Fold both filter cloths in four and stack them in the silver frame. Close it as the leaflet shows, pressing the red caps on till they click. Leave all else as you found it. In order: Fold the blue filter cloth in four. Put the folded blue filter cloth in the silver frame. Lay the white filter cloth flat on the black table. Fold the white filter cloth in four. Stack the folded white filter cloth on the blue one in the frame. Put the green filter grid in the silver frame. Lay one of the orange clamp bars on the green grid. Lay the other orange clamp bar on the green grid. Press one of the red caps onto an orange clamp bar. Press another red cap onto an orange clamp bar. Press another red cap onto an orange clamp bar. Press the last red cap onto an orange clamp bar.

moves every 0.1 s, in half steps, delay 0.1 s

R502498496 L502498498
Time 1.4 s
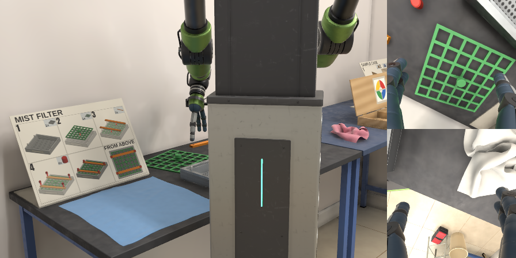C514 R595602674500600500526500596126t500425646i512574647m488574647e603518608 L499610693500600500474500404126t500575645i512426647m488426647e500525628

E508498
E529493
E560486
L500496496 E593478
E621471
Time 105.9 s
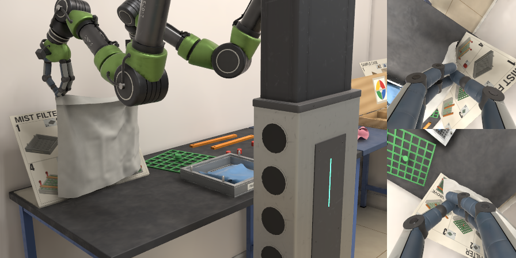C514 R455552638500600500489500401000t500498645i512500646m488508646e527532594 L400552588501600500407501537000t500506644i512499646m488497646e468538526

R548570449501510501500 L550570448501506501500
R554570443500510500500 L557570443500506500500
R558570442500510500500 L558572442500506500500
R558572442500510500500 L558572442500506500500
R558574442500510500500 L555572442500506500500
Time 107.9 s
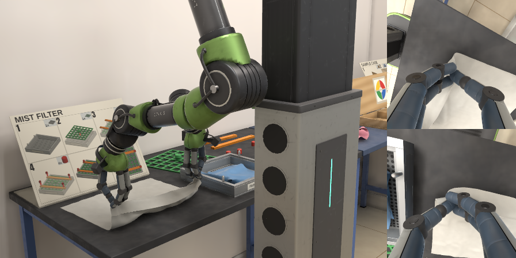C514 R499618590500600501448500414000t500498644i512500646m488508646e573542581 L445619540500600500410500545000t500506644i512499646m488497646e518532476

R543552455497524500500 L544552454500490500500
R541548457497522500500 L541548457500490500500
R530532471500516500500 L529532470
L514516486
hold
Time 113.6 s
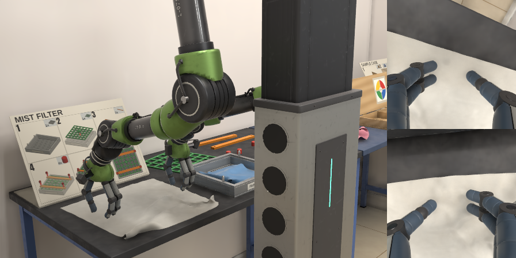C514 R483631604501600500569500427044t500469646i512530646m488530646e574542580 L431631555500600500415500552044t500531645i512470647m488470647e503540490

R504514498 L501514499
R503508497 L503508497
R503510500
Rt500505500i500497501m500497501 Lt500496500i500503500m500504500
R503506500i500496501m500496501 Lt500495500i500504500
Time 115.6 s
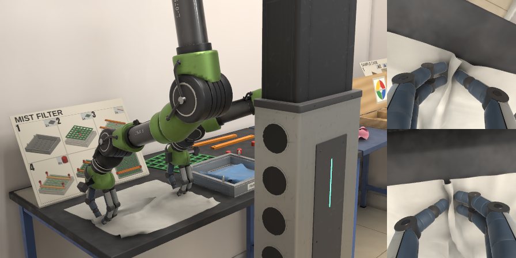C514 R483634604500600500569501427008t500488645i512513646m488513646e573542580 L431634555500600501415499552008t500512645i512486646m488488646e502540491

Rt500505500m500496501 L503506497i500503501m500504501
Rt500505500i500496500m500496500 Lt500496501i500503501m500504501
Rt500505500i500496500m500496500 Lt500495500i500504500m500505500
R503506500t500505500i500496500m500495500 Lt500495500i500505500m500506500
Rt500503500i500495500 Lt500500499i500506500m500502500
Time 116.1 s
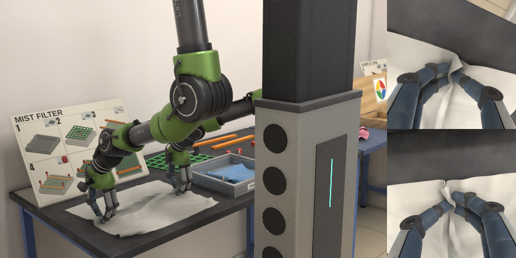C514 R483634604500600501569501427000t500493646i512508646m488508647e573542580 L431634555500600501415499552000t500507646i512490647m488492647e502540491

R504508498t500501500m500499500 Lt500500499m500502499
Rt500501499i500494499 Li500507499
Rt500504498i500498499m500497499 L503506497i500506499
R503508500t500513494i500492496m500491496 Lt500490496i500507497m500508497
Rt500521489i500485493m500484493 Lt500482490i500513493m500515493
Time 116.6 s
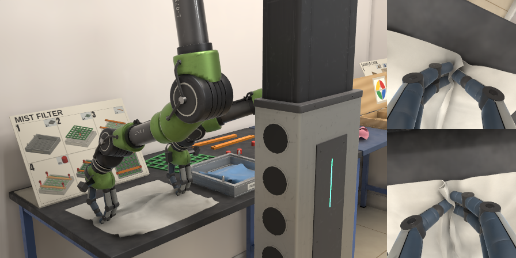C514 R483634604500600501569501427000t500493646i512506647m488508647e573542580 L432634555500600501415499552000t500509646i512494647m488493647e502540491

Rt500526484i500480490m500480490 L501508499t500475485i500518489m500520489
Li500518490m500520490
hold
hold
hold
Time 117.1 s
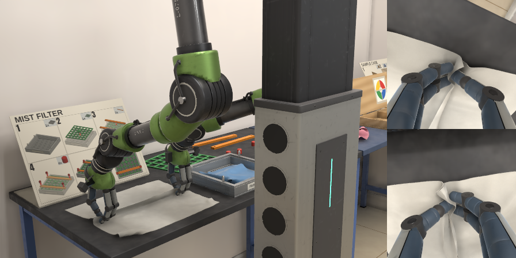C514 R483634604500600500569500427000t500494645i512505646m488507646e573542580 L431634555500600501415499552000t500507645i512494646m488494646e502540491

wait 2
R504484498 L504484498
R504462498 L506462500
R501442499 L507442501
R501440499 L509438503
R503456497 L507456501
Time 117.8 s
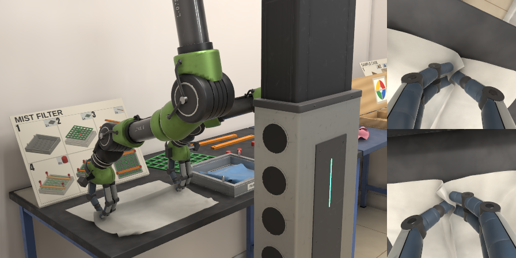C514 R483629604500600500569500427000t500495645i512505646m488507647e575542580 L432629555500600501415500552000t500507645i512494646m488495646e503540489

hold
hold
hold
hold
R500500500
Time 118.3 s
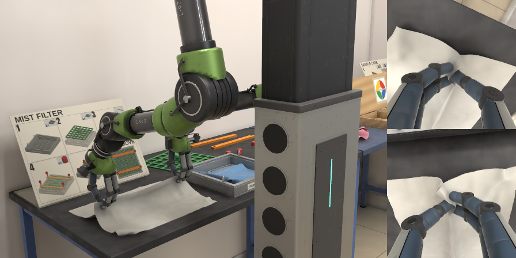C514 R484624604500600500569500427000t500495645i512505646m488507647e577542579 L433624555500600501415500552000t500507645i512494646m488495646e505539488

hold
hold
hold
hold
hold
R500462500 L500460500
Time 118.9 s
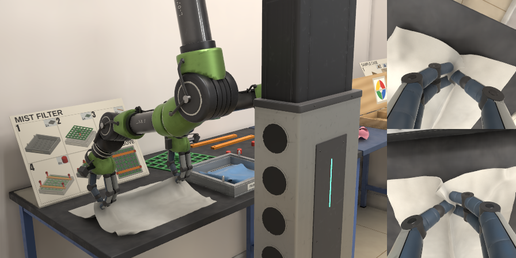C514 R484624604500600500569500427000t500495645i512505646m488507647e577542579 L433624555500600501415500552000t500507645i512494646m488495646e505539488

R499422499 L501422501
R500394497 L503394500497500500500
R503390497 L504392501
R503396500499502499500 L500396508
R500406506499506499500 L495406520
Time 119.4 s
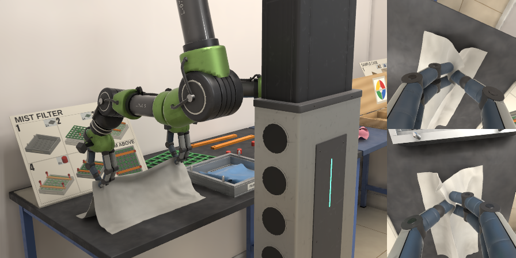C514 R483606603500600500569500427000t500495645i512505646m488507647e580541579 L433606556500600500415500552000t500507645i512494646m488495646e507538485

R500426514499514499500 L484426543499502499500
R503444523500522500500 L475444564499504499500
R506458528500528500500 L468460583499506499500
R508466530501530499500 L467466590500506500500
R509472531501532499500 L467470593500506500500
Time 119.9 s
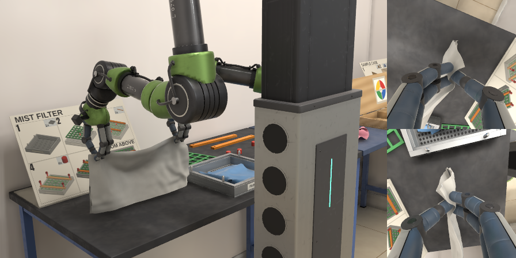C514 R484591608500600500558500418000t500495645i512505646m488507647e579542579 L428592568500600499416501554000t500507645i512494646m488495646e499540491

R508474530501532499500 L470474593501506499500
R506480528500532500500 L473482593501508499500
R505488524500532500500 L475488593501510501500
R506498522500532500500 L480496591501512501500
R506502520501530499500 L481500590501514501500
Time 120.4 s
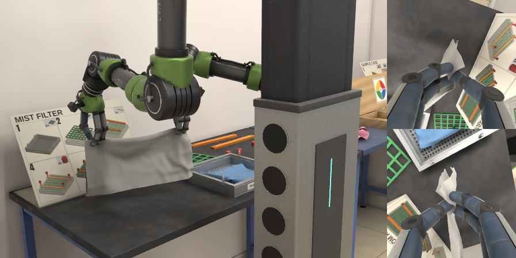C514 R485587614500600500536500407000t500495645i512505646m488507647e576542579 L422588589500600499420501559000t500507645i512494646m488495646e486542508

R505504518501530499500 L484502590501514499500
R505506515501530499500 L485506582501514499500
R506520503500524500500 L490520557
R507534487500516500500 L496534521501506501500
R510548460 L504546476501500501500
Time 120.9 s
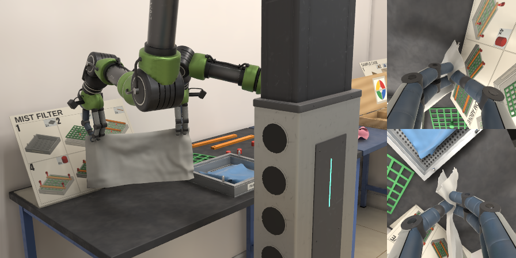C514 R486590617500600500515500401000t500495645i512505646m488507647e572542580 L418590607501600499426502567000t500507645i512494646m488495646e477540522

R511552436 L508552442501496501500
R513554419 L512554420501492501500
R513554413 L513554413501492501500
R513556413 L513554411500490500500
R512558415 L513556413500490500500
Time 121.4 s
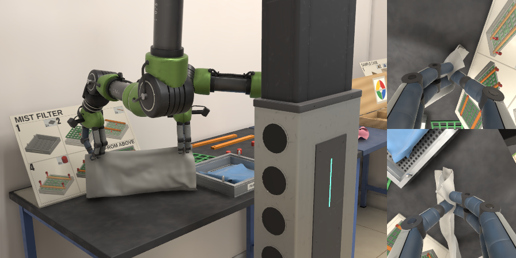C514 R488602602501600501513500401000t500495645i512505646m488507647e576542580 L420602593500600500423501564000t500507645i512494646m488495646e482542513

R513558419 L513558419500492500500
R512560423 L512560423499492501500
R514562428 L511562428499492501500
R511562430 L511562430499492501500
R511564433 L512562432500494500500
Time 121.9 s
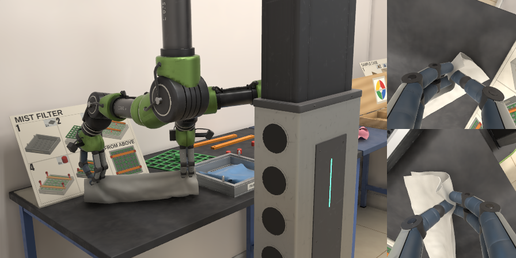C514 R491615585501600501513500401000t500495645i512505646m488507647e576542582 L422616576500600499419501558000t500507645i512494646m488495646e490542502

R511564433 L512564432500494500500
R511564433 L512564432500494500500
R511560436 L511560436500492500500
R507540455 L507540455
hold
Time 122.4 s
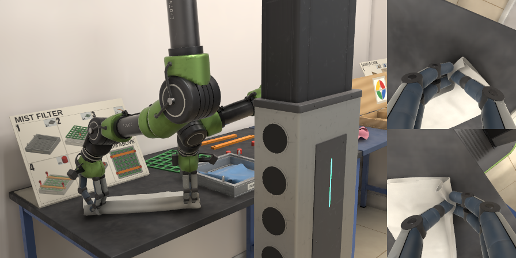C514 R492630570501600500513500401000t500495645i512505646m488507647e570542581 L424630561501600499416501554000t500507645i512494646m488495646e496541497

hold
hold
hold
hold
hold
hold
